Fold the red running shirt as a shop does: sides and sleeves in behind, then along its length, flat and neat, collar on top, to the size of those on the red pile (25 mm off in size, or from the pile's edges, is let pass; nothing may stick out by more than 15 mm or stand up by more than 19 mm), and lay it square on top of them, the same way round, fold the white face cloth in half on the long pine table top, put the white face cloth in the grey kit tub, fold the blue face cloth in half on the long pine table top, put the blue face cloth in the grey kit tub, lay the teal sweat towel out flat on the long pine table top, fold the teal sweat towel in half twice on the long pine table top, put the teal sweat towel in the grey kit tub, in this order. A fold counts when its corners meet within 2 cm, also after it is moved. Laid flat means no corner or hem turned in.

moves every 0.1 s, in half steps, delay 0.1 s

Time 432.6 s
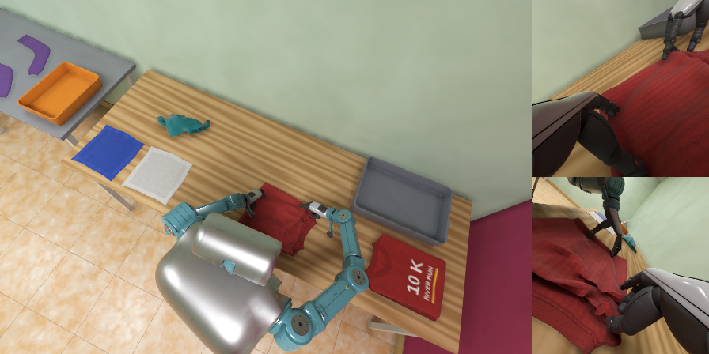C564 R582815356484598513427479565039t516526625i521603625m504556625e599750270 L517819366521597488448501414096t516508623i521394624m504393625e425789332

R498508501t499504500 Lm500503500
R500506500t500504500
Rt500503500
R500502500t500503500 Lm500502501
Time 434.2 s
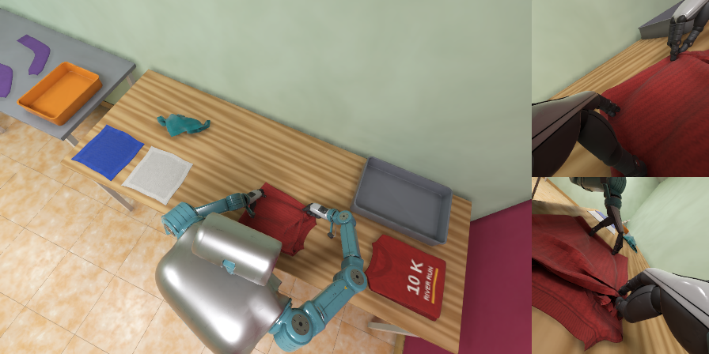C564 R583817355484598513427479565000t518559615i521583629m504547621e598751270 L517819366521597488448501414096t516508623i521394624m504394625e425789332

R516502492t499502499i500497499m500496499
R516502492i500497499
R515502491t500503499i500497499m500497499
R515500491m500497499
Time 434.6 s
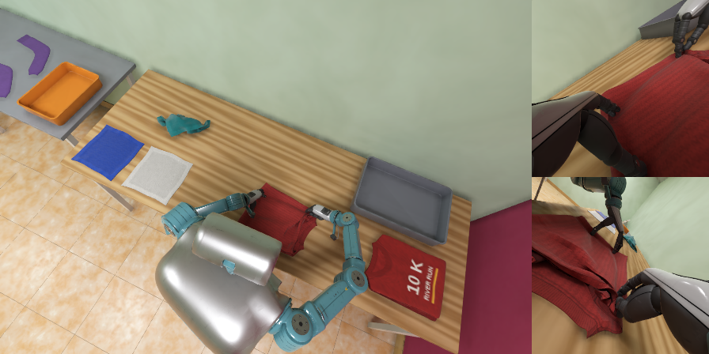C564 R586817353484598513427479565000t518560615i521580628m505545622e599752269 L517819366521597488448501414096t516508623i521394624m504394625e425789332

R515500493t500504499i500496499m500495499
R513500494t497477510i501483499m499513504e504494500
R509502495i500470495e504494500
Ri499472495
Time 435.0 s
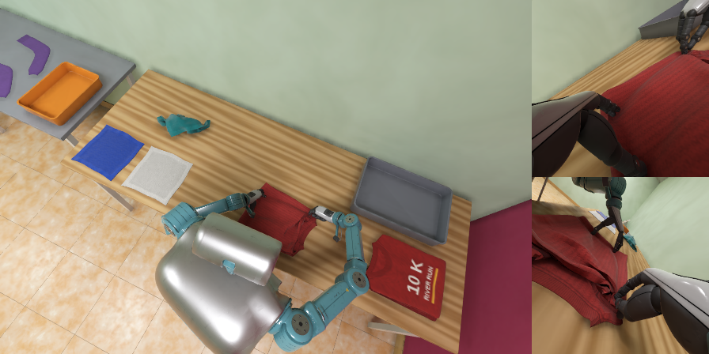C564 R589817352484598513427479565000t518558617i521573627m504544622e599751268 L517819366521597488448501414096t516508623i521394624m504394625e425789332

R502500499i500490498m501504501
Ri500502501 Lm499502500
R500500500i500505501 L500500500500500500500
hold
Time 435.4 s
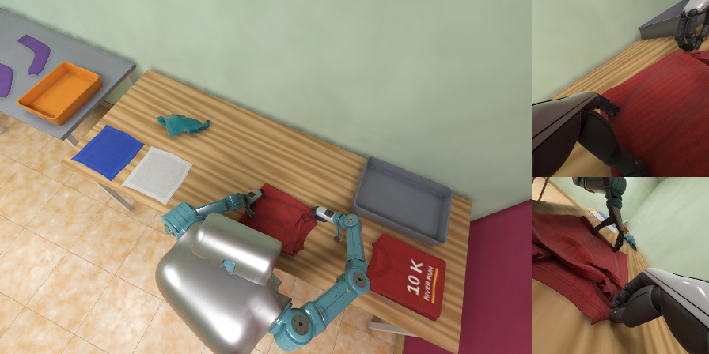C564 R590817351484598513427479565001t515538624i521553625m504556625e600751268 L517819366521597489448501414096t516508623i521394624m504394625e425789332

hold
hold
Lm500501501
hold
hold
hold
Lm500501500
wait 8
Lm500501500
hold
Lm499500500
hold
hold
hold
Lm500501500
hold
Lt499500499
Lm500500501
hold
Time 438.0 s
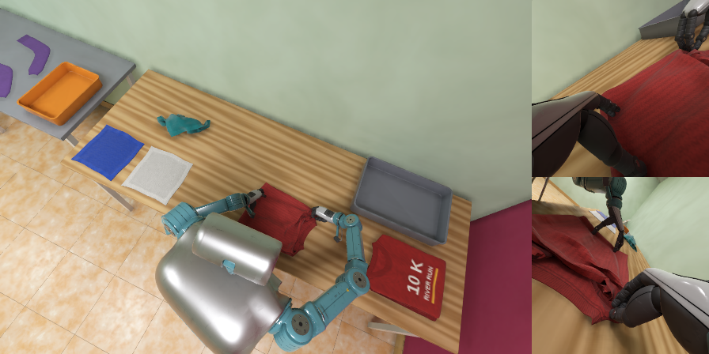C564 R590818351484598513427479565002t515538624i521555625m504556625e600751268 L517819366521597489448501414096t516507623i521394624m504394625e425789332

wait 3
Lm500501500
hold
Lt501500500
hold
Rt500496500i500504500m500504500
Rt500495500i500505500m500505500
hold
hold
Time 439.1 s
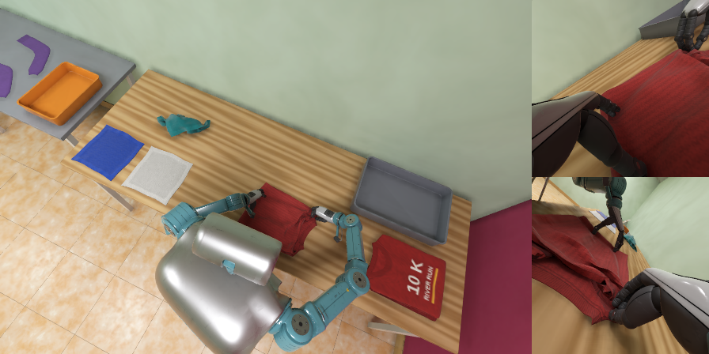C564 R590818351484598513427479565006t515536624i521557625m504558625e600751268 L517819366521597489448501414096t516508622i521394624m504394625e425789332

R501500502
hold
R501496502
R502494499
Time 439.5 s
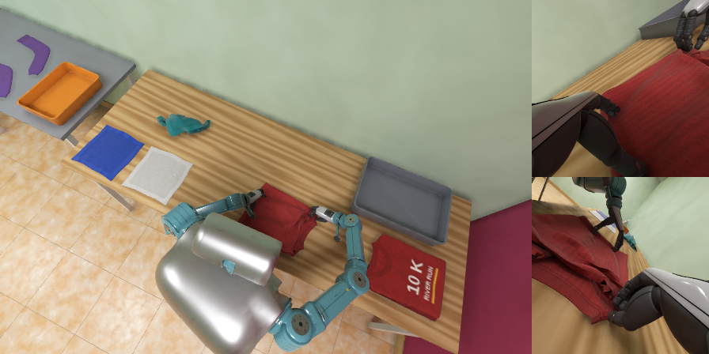C564 R590818351484598513427479565012t515533624i521560625m504561625e600751268 L517819366521597489448501414096t516508622i521394624m504394625e425789332

R502492499 Lm500500499
R500488500 Lt499500500
R499480498
R500470496
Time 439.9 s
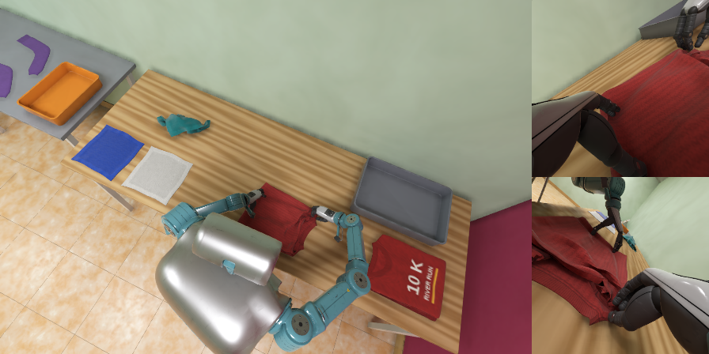C564 R590816351484598513427479565012t515533624i521560625m504561625e600750268 L517819366521597489448501414096t516508622i521394624m504394625e425789332

R500466496 Lm499501501
R498472497
R499482498
hold
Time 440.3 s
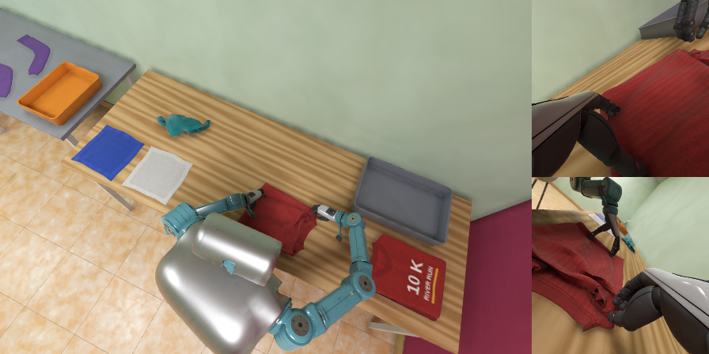C564 R590810351484598514427479565012t515533624i521560625m504561625e603747265 L517819366521597489448501414096t515508622i521394624m504393625e425789332

hold
R500500500
Lt501500500
hold
hold
Lm500500501
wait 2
Lt499501501m500501500
Lt499503501
Lt499503501
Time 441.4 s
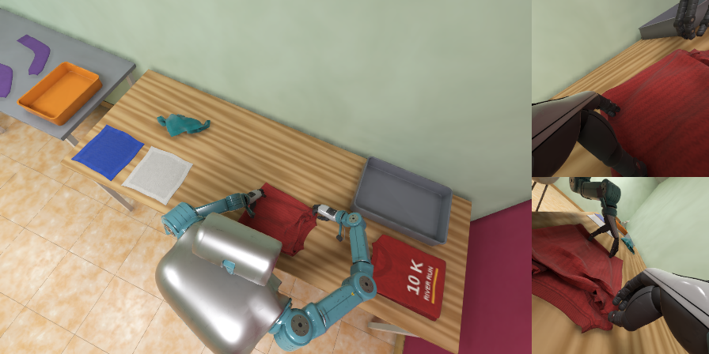C564 R590809350484598513427479565012t515533624i521560625m504561625e603746265 L517819366521597489448501414096t516509623i521394624m504394626e425789332

Lt500503500
hold
hold
hold
R496500500500498500500t500504500i500496500m500495500
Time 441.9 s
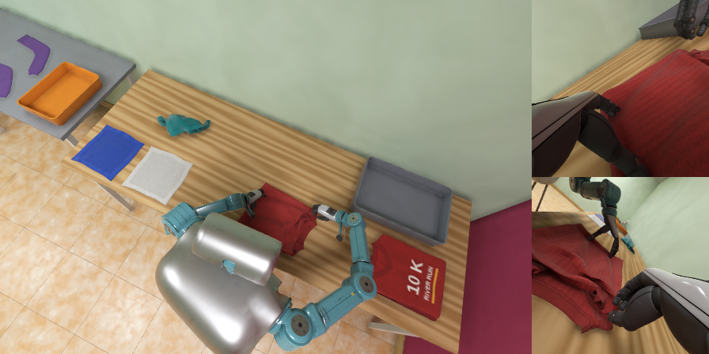C564 R590809350484598513427479565012t515533624i521560625m504561625e603746265 L517819366521597489448501414096t516512623i521394624m504394625e425789332

R490500499 Lt499501500
R484498496t500501500i501500500m500499500
R477498493499498498500t500507498i500497499m500499499
R469496491499496498500t500501500i500499500m500499500
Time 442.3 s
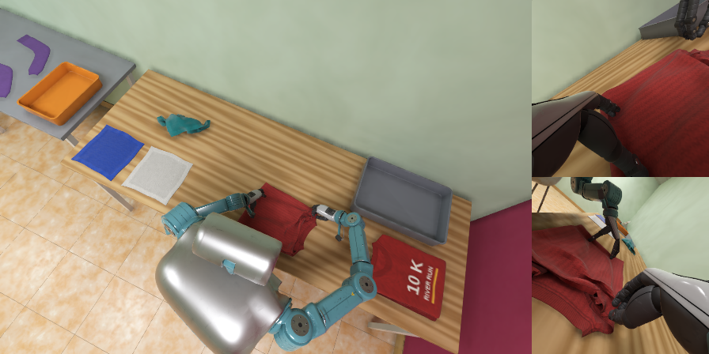C564 R588808350484598513426479564005t515536624i521557625m504557625e604746264 L517819366521597489448501414096t515513623i521394624m504394625e425789332

R462496491499494498500t500504499i500497500m500498500
R463498492499494498500t501508497i500495498m500497499e505490497
R467498492499494498500t501513495i499492497m500495498 Lt500499500m500500499
R473498493499494498500t499496502i500502501m500501501
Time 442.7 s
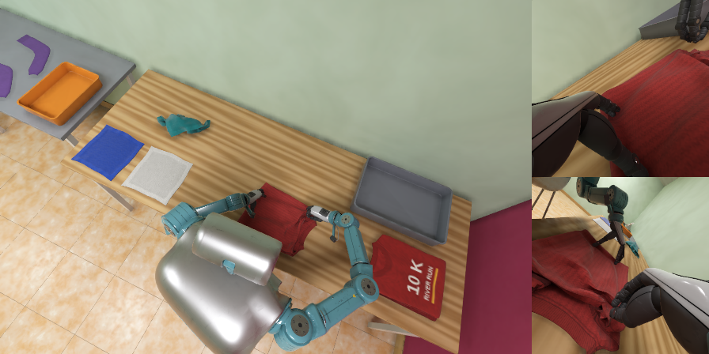C564 R581808348485598512424481562001t515540624i521555625m504556625e605745262 L517819366521597489448501414096t515513623i521394624m504394625e425789332

R476500491499494498500t500494502m500502501
R481502493
R487504494498498501500 Lm500500501
R491512496498498501500
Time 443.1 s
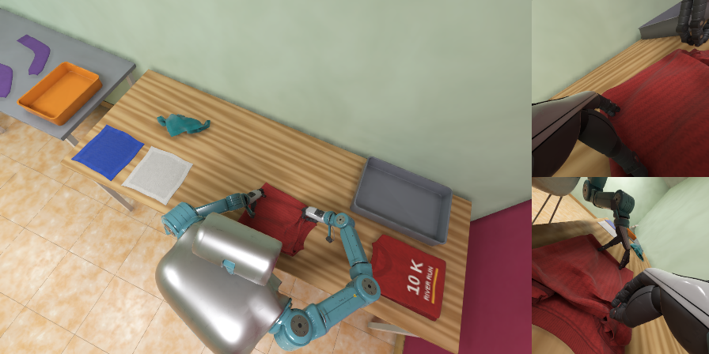C564 R575808347486598511421482559002t515539624i521556625m504555625e605744262 L517819366521597489448501414096t515512623i521394624m504393624e425789332

R491520496
R493528497
R495534496 Lm499501501
R496534498
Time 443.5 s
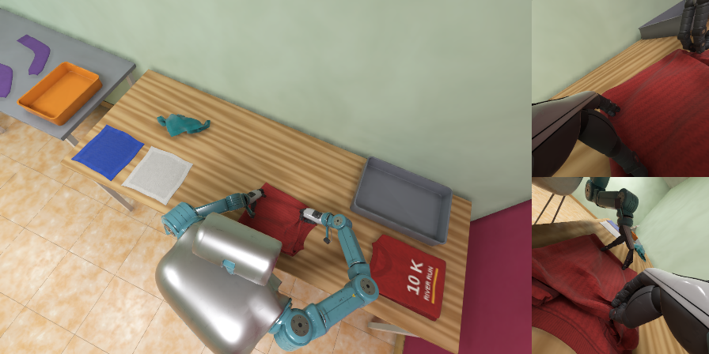C564 R573811346486598510420482558003t515538624i521556625m504556625e605747262 L517819366521597489448501414096t515512623i521394624m504393625e425789332

R497528499
R498520501
R500512500 Lt500502499
R500506500 Lt500501500
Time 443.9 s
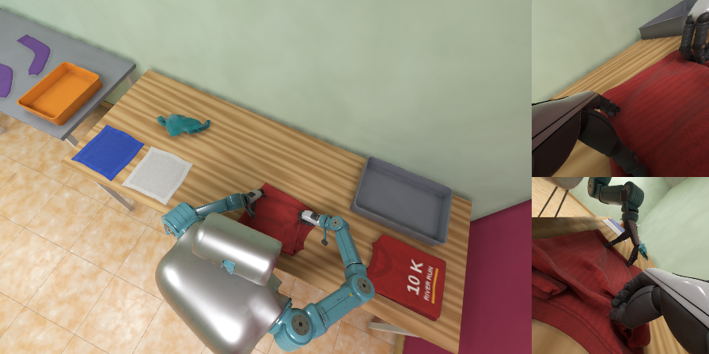C564 R573817345486598510420482558003t515538624i521556625m504556625e603750263 L517819366521597489448501414096t515512623i521394624m504394626e425789332

Lm500500499
hold
hold
Lt500499500
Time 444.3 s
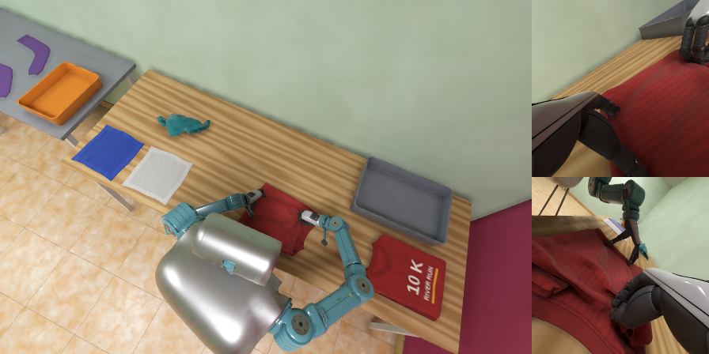C564 R573818345486598510420482558003t515538624i521556625m504555625e602751263 L517819366521597489448501414096t515513623i521394624m504393625e425789332

R502500499
R503500498
R505500497 Lm500501501
R507502496
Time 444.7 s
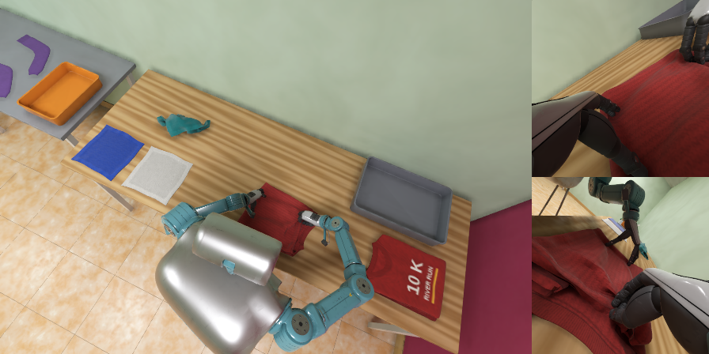C564 R573818345486598510420482558003t515538624i521556625m504556625e603751262 L517819366521597489448501414096t515512623i521394624m504393625e425789332

R510502494
R512502493e505494497
R515502493
R515500493 Lt500500499
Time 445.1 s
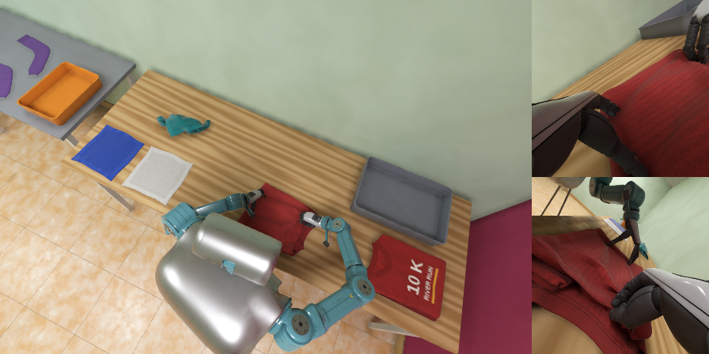C564 R575818344486598510420482558003t515538624i521556625m504556625e603750261 L517819366521597489448501414096t515512623i521394624m504394625e425789332

R514500492 Lt500502499
R514500492 Lt500503498
R514500492 Lt500502500
R512500493 Lt500499501
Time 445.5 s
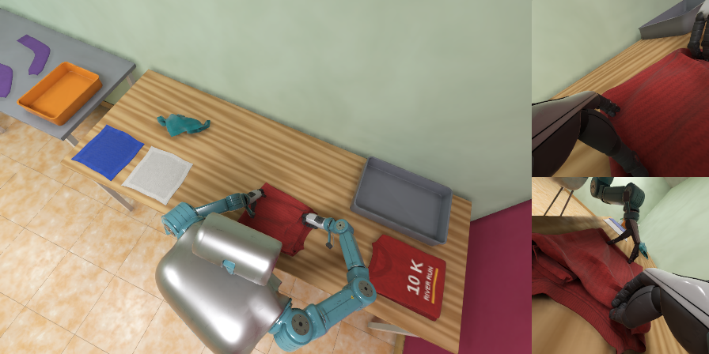C564 R578818342486598510420482558003t515538624i521556625m504556625e604750260 L517819366521597489448501414096t515514621i521394624m504394625e425789332

R512502493
R512500493
R509490492499500498500 Lt500499501
R508480490498500497500
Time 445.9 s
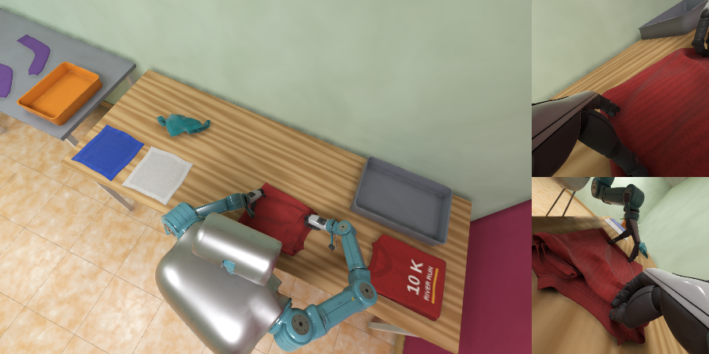C564 R581818340486598510420483558003t515538624i521556625m504556625e604750259 L517819366521597489448501414096t515513622i521394624m504394625e425789332

R508470490498500497500 Lt500499500
R505464490 Lt500499500
R505464490499500498500
R505470492499500498500
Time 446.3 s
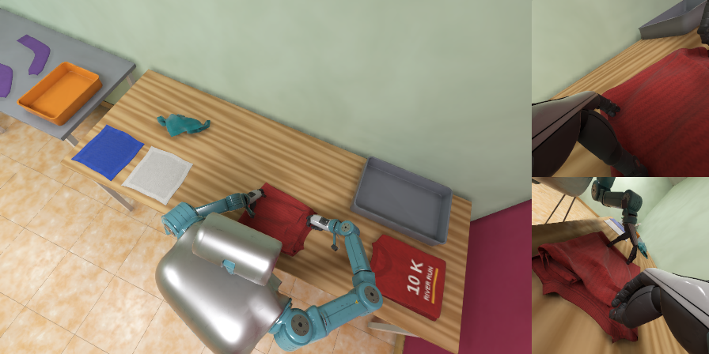C564 R582812338488599509420485558003t515538624i521556625m504556625e607746256 L517819366521597489448501414096t515512623i521394624m504394625e425789332

R501480495 Lm499500500
R501488497
hold
R500498500
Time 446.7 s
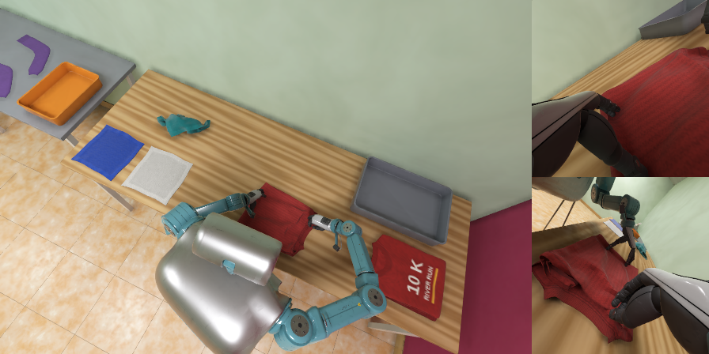C564 R583808337489599509420486558003t515538624i521556625m504556625e609744254 L517819366521597489448501414096t515512623i521394624m504393625e425789332

Re502492503
R500500500
hold
Lm500501500
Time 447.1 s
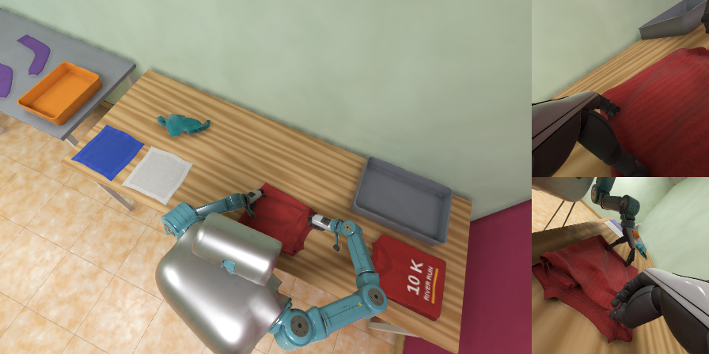C564 R583808337488599509420486558003t515538624i521556625m504556625e609742254 L517819366521597489448501414096t515512623i521394624m504394625e425789332

hold
Lt500500499
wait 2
Lt500499500
Lt500498501
Lt500499501
hold
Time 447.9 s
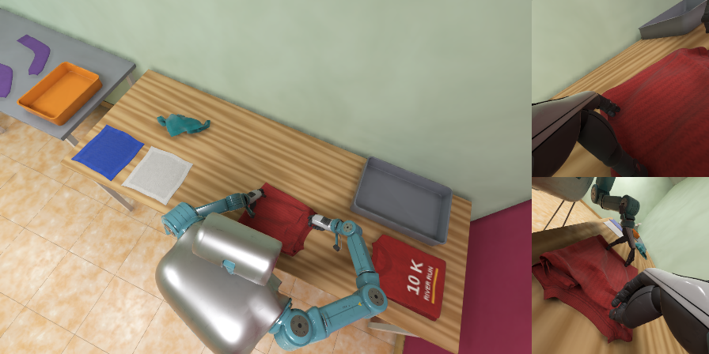C564 R583808337488599509420486558003t515538624i521556625m504556625e609742254 L517819366521597489448501414096t515511622i521394624m504394625e425789332

hold
Lt500498500
hold
Lt501498500
Lt501497501
Lm500500501
hold
Lt500499500
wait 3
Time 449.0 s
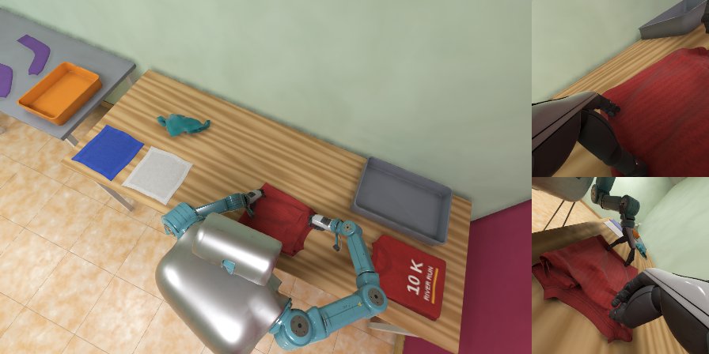C564 R583808337488599509420486558003t515538624i521556625m504556625e609742254 L517819366521597489448501414096t516508623i521394624m504393626e425789332

hold
Lm500501500
Lm500501499
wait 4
Lm500500501
hold
Lt499499500
hold
hold
hold
R500500500499500498500t500496500i500503500m500504500 L500500500t500490503i500503501m500504500
R501498497t500490500i500509500m500510500 L500498500t500486502i500509501m500509500
R499496494t500486500i500514500m500513500 L500494500t500485501i500511501m500512500
R498496489t500483500i500517500m500516500 L500490500t500491499i500512500m500512500
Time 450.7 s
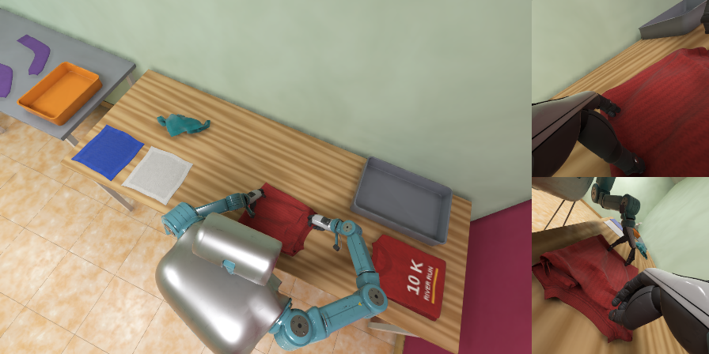C564 R583808337489599508420486558007t515536624i521558625m504558625e609742254 L517818366521597489448501414093t515503625i521396625m504395625e425789332

R499494487499498498500 L500486500t500493499i500511500m500512500
R498490485i500506500m500507500 L500484500t500491500i500512500m500512500
R497490480499498498500 L501480502t500496500i500512500m500512500
R495490477497498499500 L501476502t500497500i500510500m500512500
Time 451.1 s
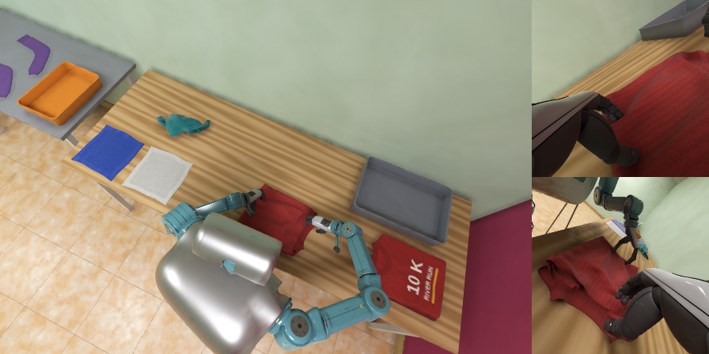C564 R583807335490599508419487558041t515519624i521575625m504575625e610741252 L517816366521597488448501414064t516490624i521412625m504410625e425789332

R494488475496498498500 L500472500t500498500i500505500m500505500
R493486474498498497500 L500472500i500503500m500505500
R488488472498496497500 L500472500500504500500t500497500i500503500m500502500
R487492471 L503472501503508501500t500487498i500510498m500506499
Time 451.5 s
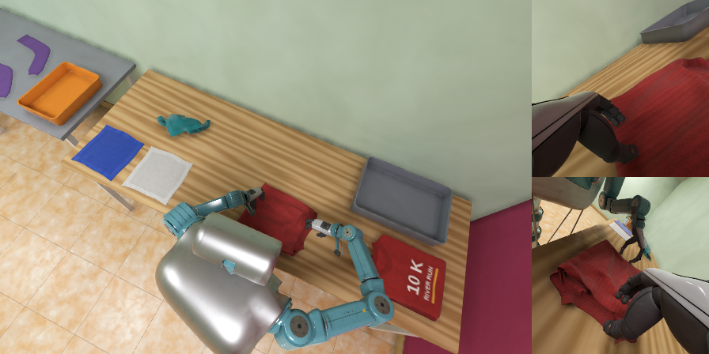C564 R582804329492599506418490557044t515517624i521576625m504576625e612738247 L517810366521597488448501414047t516485625i521423626m505422625e427789334

R482496471499498498500 L510472501507518503500t500499500i500502500m500501500
R480498468499498498500 L517474501509528504500i500497500
R478498467497496499500 L530476503511534503500
R476496468e505488481 L540476504511534503500
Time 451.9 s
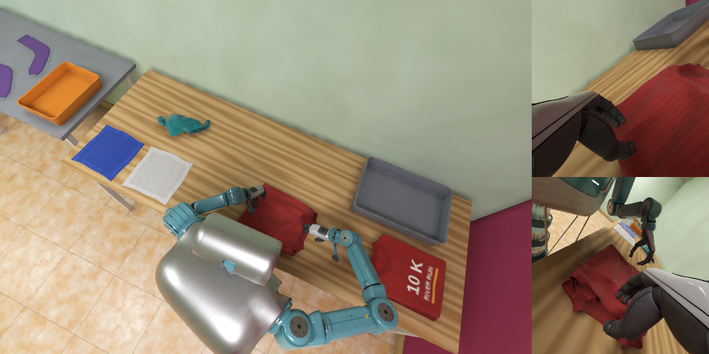C564 R579803324493600505417491556044t515517624i521576625m504576625e613737242 L518805366519598490440503420037t516479624i521428625m505425625e428788340

R475496471499498498500 L550478505511534503500
R475498471499498498500 L554478505511534503500
R475498471499498498500 L560480503511534503500
R476498472 L562482502511534503500
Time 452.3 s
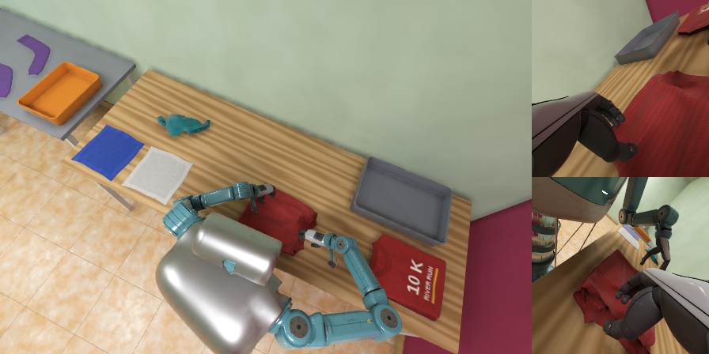C564 R573802316494600504416493554044t515517624i521576625m504576625e614735238 L528800367514599494420508440043t515483625i521424625m505424625e436786350

R479498477499498498500 L562484502511534503500
R481500484500496500500 L560488499511534503500
R484500489500496500500 L558492495511534503500
R488500491497498499500 L554494493511534503500
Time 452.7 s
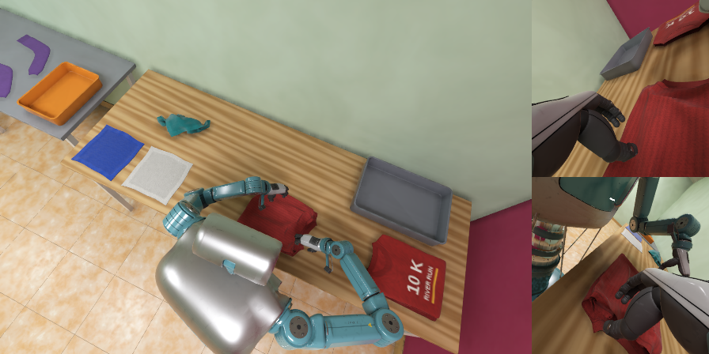C564 R568802311495600504415494552044t515517624i521576625m504576625e614734235 L541797368510599499408509462043t515483625i521424625m505424625e448782357

R491500496 L549496492505532501500
R491500501 L546500491500528500500
R492500502 L545502489500526500500
R492500502 L547502488500526500500
